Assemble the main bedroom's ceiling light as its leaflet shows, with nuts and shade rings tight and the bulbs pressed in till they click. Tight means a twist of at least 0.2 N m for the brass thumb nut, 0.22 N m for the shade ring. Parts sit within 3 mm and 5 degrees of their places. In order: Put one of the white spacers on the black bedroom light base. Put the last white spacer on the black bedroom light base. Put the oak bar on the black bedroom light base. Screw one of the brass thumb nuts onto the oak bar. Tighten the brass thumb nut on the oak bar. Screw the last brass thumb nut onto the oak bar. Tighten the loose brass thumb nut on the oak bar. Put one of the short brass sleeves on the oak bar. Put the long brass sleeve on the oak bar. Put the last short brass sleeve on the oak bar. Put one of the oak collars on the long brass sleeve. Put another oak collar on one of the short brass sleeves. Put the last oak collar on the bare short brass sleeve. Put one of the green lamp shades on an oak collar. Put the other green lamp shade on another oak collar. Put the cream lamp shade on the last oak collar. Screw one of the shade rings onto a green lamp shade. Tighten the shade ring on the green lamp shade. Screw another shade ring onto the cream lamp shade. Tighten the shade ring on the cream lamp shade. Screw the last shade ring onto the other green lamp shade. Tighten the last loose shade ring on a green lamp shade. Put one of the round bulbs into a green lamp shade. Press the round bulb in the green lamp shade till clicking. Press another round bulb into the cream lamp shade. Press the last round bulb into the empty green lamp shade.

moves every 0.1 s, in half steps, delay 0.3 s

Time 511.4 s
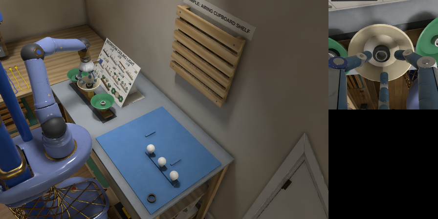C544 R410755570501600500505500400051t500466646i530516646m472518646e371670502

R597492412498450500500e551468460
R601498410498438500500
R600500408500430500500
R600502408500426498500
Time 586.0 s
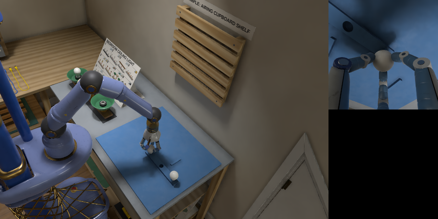C544 R511779463499600499428500569035t500474646i523513646m479512646e446668458

R500482500
R500464500
R495448505
R488442512500498500500
R469444532500496500500
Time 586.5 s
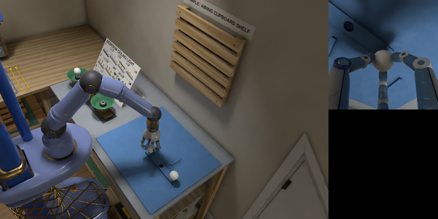C544 R511777463499600499428500569034t500475646i522512646m479512646e445667458

R449446552500492500500
R429450575500488500500
R417452587500484502500
R412456592500482502500
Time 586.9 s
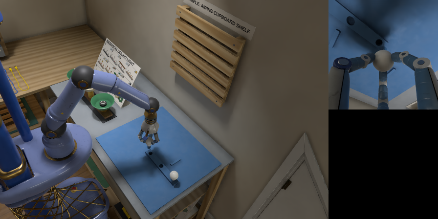C544 R507766468500600499426501568034t500474646i522512646m479512646e438662458

R410460594500480502500
R406464595500480502500
R407466597500480502500
R408468597500480502500
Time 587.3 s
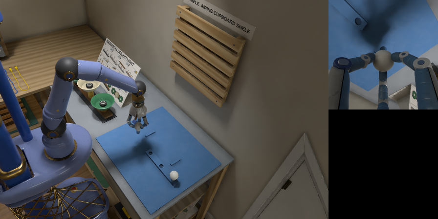C544 R490756486501600499419501559034t500475646i522513646m479512646e423656461

R408470597500480502500
R406472595500478502500
R407472597500478502500
R407474599502480502500
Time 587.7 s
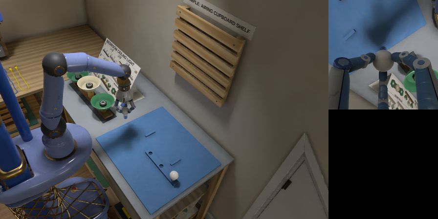C544 R471749506501600499412501547034t500475646i522513646m479512646e411652463

R407478599503480504500
R405480600501480504500
R407480599500480502500
R405484600502480502500
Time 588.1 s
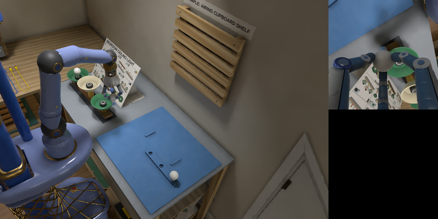C544 R451743526501600499406501533034t500475646i522513646m479512646e406652465

R405486600502478502500
R407490599502480502500m515493493
R408496597502482502500
R416504585502486502500
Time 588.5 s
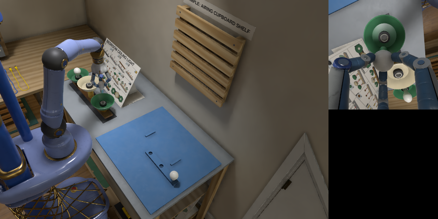C544 R435740544501600499402501521034t500475646i522513646m479512646e408653472

R432514570502490502500
R456528547
R476534525
R494524509
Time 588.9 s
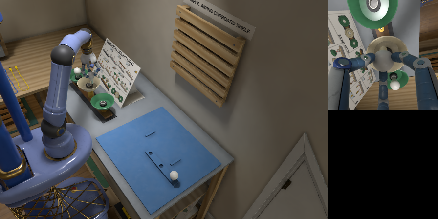C544 R416739564501600499400501508034t500475646i522513646m479512646e411658485

R498510502500500500500
hold
hold
R500508500
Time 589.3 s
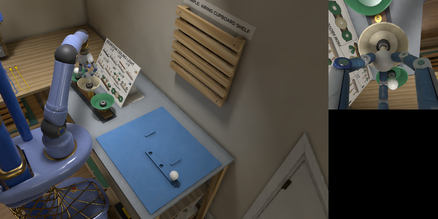C544 R410745571501600499400501506034t500475646i522513646m479512646e412662492

R500520500
R500524500
R500520500
R500516500
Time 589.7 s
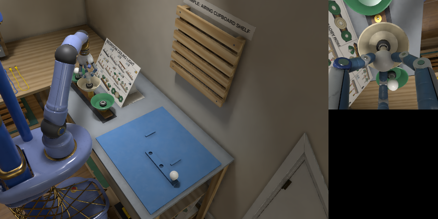C544 R410746571501600499400501506034t500475646i522513646m479512646e412662493

R502512500
R502506498
hold
R500500500
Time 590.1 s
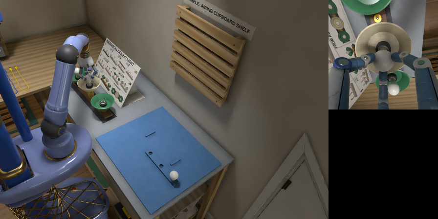C544 R410751571501600499400501506034t500475646i522513646m479512646e413663494

hold
R500502500t500512495i484491492m515491493
R500510500
R500520500
R500522500
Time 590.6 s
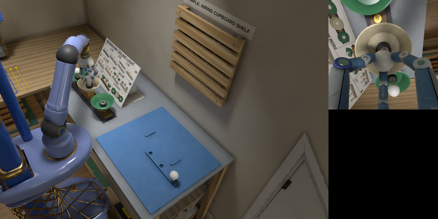C544 R410751571501600499400501506034t500475646i522513646m479512646e413663494

R500522498
R500522500m517491492
hold
R502510500
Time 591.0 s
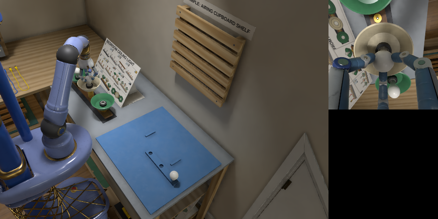C544 R410753571501600500400501506034t500475645i522513645m479512646e413663495

R502498498
R502492498
R502488498
R500488498
hold
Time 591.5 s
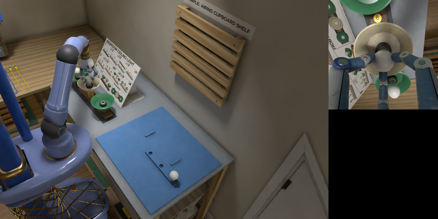C544 R410753571501600499400501506034t500475645i522513645m479512646e413663495

hold
R500496500t500508497i489494495m513493494
Rt500503499i496498498m504498498
R502480498t500499500i501500500m499500500
R507460493
R522452475500502500500t500498500i501501500m499501500
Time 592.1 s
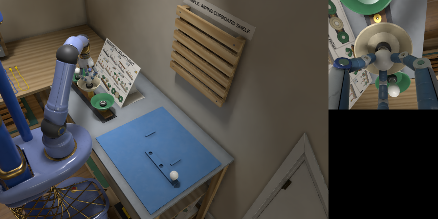C544 R410752571501600499400501506032t500476645i521512645m480511646e413663494

R540456456500506500500t500493501i506504501m493505501
R562464431500508500500t500490501i509505501m490506501
R577472414500512500500
R586482404498516500500i505503501
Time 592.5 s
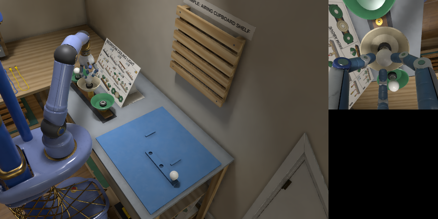C544 R413744568501600500400501507034t500474645i522512645m479512646e412661491

R589488402498520500500t500498500
R589494402498522500500m499501500
R591498401498524500500
R591502401498524500500
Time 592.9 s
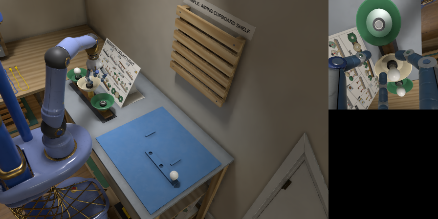C544 R426739552500600500401500515053t500465646i530517646m470517647e409654475

R591504399498522498500
R591506399498522498500
R591508401498524498500
R592510403498524500500
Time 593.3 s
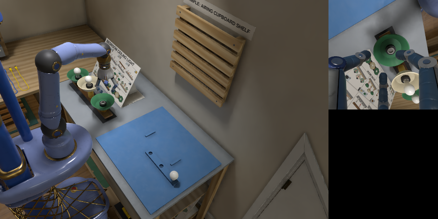C544 R447738529499600501405499533055t500465646i531518646m469518647e404652465

R591510401498524500500
R591512399498524498500
R591514399498524498500
R591516401498524498500
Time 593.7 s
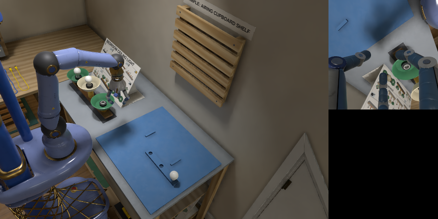C544 R466740508499600501412499548055t500465646i531518646m469518647e404651461

R590516404498524498500
R590516404498524498500
R591518401500522498500
R593522401500522498500
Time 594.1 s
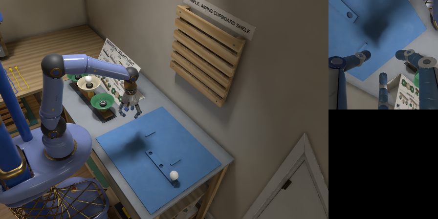C544 R484743487499600500422499562055t500465646i531518646m469518647e411652460

R590524404498524498500
R590524404498524498500
R589526402498524498500
R589528402500522498500
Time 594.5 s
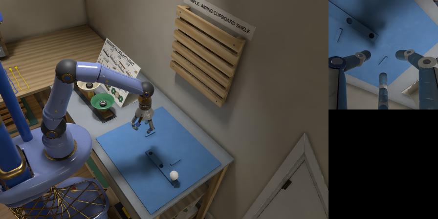C544 R502747467499600500433499574055t500465646i531518646m469518647e424656458

R592530403500522498500
R590534406500520498500
R586538408498516498500
R576540416498512498500
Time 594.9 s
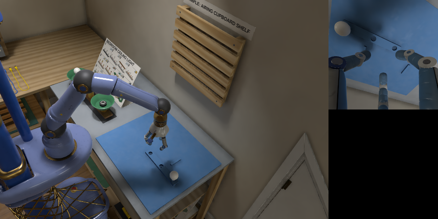C544 R520752446498600500446499584055t500465646i531518646m469518647e441664454

R564544431499510496500
R543544457499506496500
R523542479
R509528494
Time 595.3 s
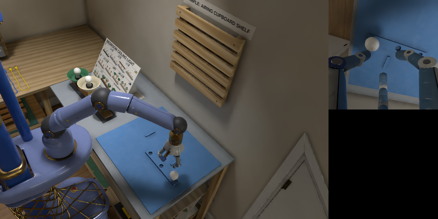C544 R537759428498600499455500590055t500465646i531518646m469518647e458679446

hold
hold
R500500500
R500504500
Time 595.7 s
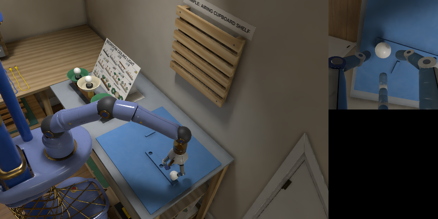C544 R541766423499600499457500590055t500465646i531518646m469518647e464687442

R500516500
R500532502
R502546502
R500552500
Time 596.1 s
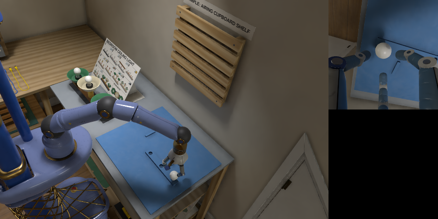C544 R541767423500600499457501590055t500465646i531518646m469518647e463687442

R500544500
R500532500
R500516500
hold
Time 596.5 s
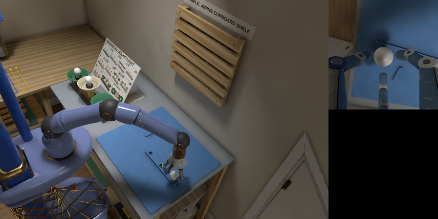C544 R541776423499600499457500590055t500465646i531518646m469518647e465690442

hold
Rt500502500i498499500m502499500
Rt500504500i496498500m504498500
hold
Rt500504500i496498500m504498500
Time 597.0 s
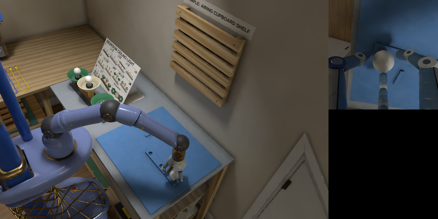C544 R541780423499600499457501590055t500465646i531518646m469518647e466691442

Rt500504500i496498500m504497500
Rt500504500i496498500m504497500
Rt500504500i496498500m504497500
Rt500504500i496497500m504498500
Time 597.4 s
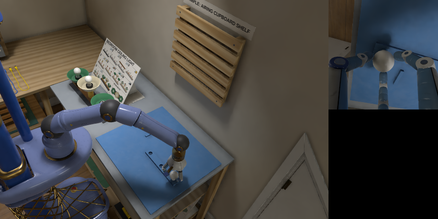C544 R541780423500600499457501590046t500469646i527516646m473516647e466691442

Rt500501500i501500500m501500500
Rt500503499i494496498m506497498
Rt500508497i487493495m512493495
Rt500512495i482490492m517490492
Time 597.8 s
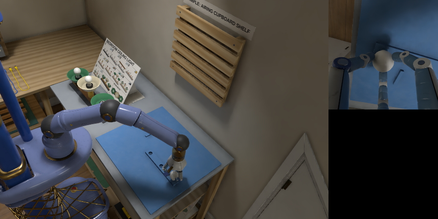C544 R541779423500600499457501590038t500473646i523514647m476513647e466691442

Ri484491492
hold
Rm515492493
hold
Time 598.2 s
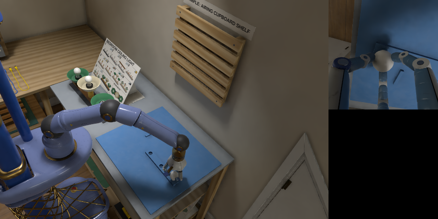C544 R541779423500600499457501590035t500474646i522512646m478512646e466691442

Ri485492493
R500498500
R500484500
R498466502
R491454508
R481450520500498500500
R463450540500494500500
R443454562500492502500
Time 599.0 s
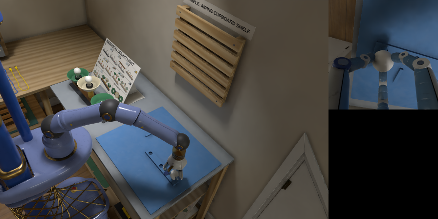C544 R541776424500600499457501590035t500474646i522513646m478512646e465690442

R427458579500490502500
R419460587500486502500
R414464592500484502500
R412468594500482502500
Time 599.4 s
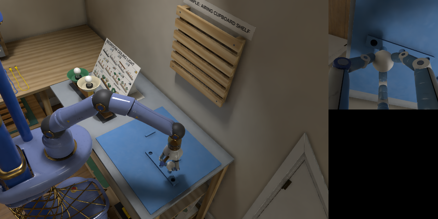C544 R534766431500600499454501589035t500474646i522513646m478512646e457679446

R412472594500482502500
R412474594500482502500
R412476596500480502500
R410476596500480502500
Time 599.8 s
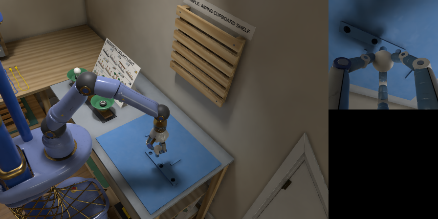C544 R519760448500600499446501584035t500474646i522513646m478512646e441664454

R412478594501482504500
R412480594501482504500
R412482596500482502500
R410482596500482502500
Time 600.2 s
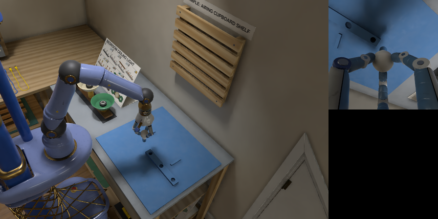C544 R501754467501600499435501576035t500474646i522513646m478512646e425656458

R410484596500482502500
R412486596500482502500
R410488596502480502500
R410490596502480502500
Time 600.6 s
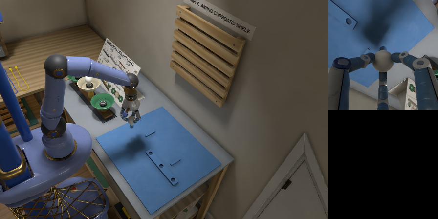C544 R481750490501600499425501566035t500474646i522513646m478512646e413652460

R410492596500482502500
R413494598500482502500
R411500598500484502500
R414504594502486502500
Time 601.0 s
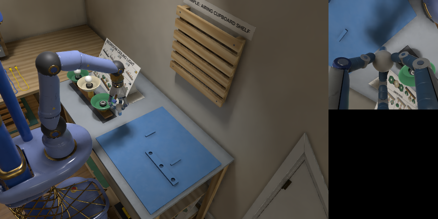C544 R462747510501600499417501555035t500474646i522513646m478512646e405651462

R426510581502488502500
R439518567502492502500
R460530544502496502500
R478534523
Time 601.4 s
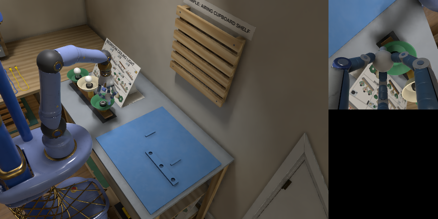C544 R444747530501600499411502546035t500474646i522513646m478512646e406652466

R493522507
R498508502
hold
Ri486491493
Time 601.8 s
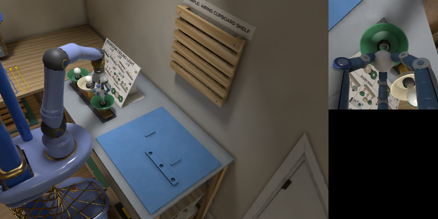C544 R435753540501600499409501542035t500474646i522513646m478512646e409653472

R500502500
R500510500
R500520500
R502524500
R502522500
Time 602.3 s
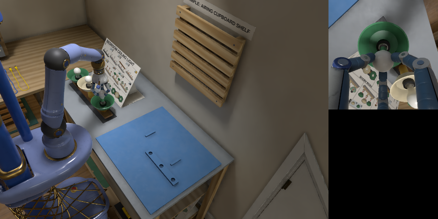C544 R435754540501600500409501542035t500474646i522512646m478512646e409654472

R500516500
R500512500
R500506500
hold
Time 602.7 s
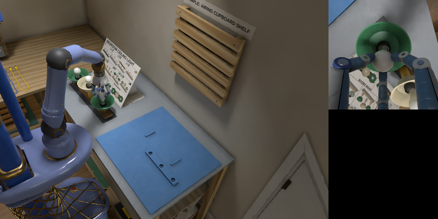C544 R435758540501600500409501542035t500474646i522512646m478512646e411654474

hold
R500510500t500512495i484491492m516491492
R500522500
R500524500
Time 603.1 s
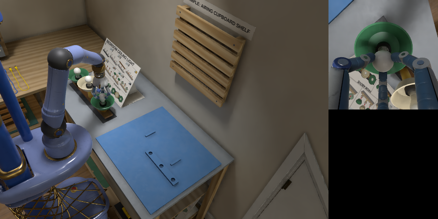C544 R435760540501600500409501542035t500474646i522512646m478512646e412655475

R500524498
R500522500
hold
R500510500
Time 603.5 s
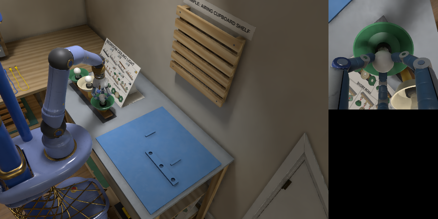C544 R435762540501600500409501542035t500474645i522513645m478512645e413655476

R500500500
R500494500
R500490500
R500490500
hold
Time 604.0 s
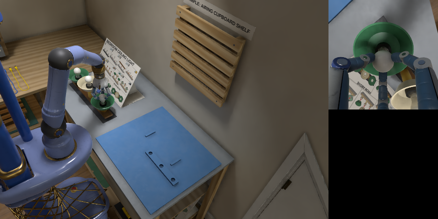C544 R435761540501600500409501542035t500474645i522512645m478512645e412655475

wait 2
R502496500t500506498i492495497m508496497
Rt500499500i500500501m499500500
R500482500i501500500
R498464498i499500499
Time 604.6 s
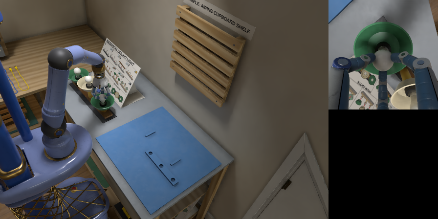C544 R435761540501600500409501542033t500475645i521512645m479511645e412655475

R487448498t500499500i500500499m499501500
R475440497t500493501i507504501m493505501
R456442494t500489501i511506501m490507501
R446450492m491506501
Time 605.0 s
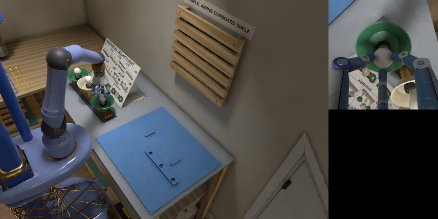C544 R435758540501600500409501542034t500474645i522512646m478511645e410654474

R454460482
R470468473t500498500i502502500m497502500
R496476460i501501500
R519482452
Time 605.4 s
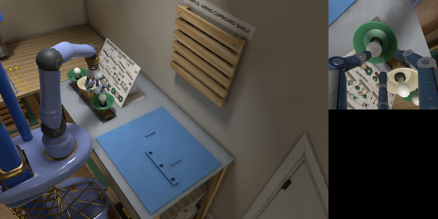C544 R427745539501600500409501542054t500465646i530517647m470517646e403652467

R530488454
R527492462
R516496479498500500500
hold
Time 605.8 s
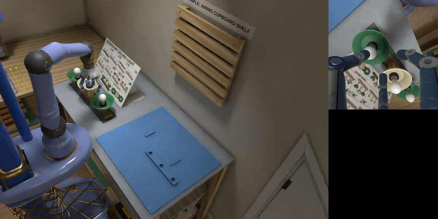C544 R424740533501600500409501542059t500463646i532519647m467518646e395650460

hold
hold
hold
hold
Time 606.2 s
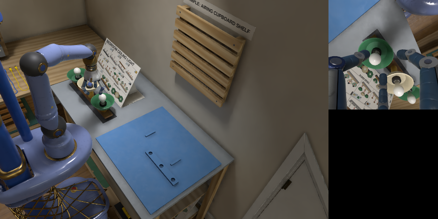C544 R429738526500600500409500542059t500463646i533519647m467519646e393650458

hold
hold
hold
hold
